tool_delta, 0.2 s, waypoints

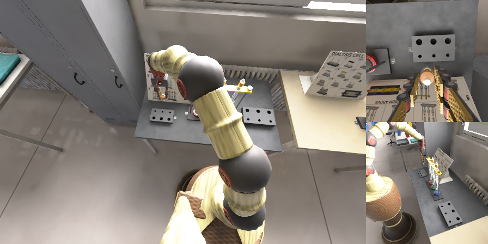R -126 766 540, -1 100 1, -99 -1 10, 28. Base. Camera 1736, 0 91 41, 100 0 0

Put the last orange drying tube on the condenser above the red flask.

R497470455501501500496 B500500500
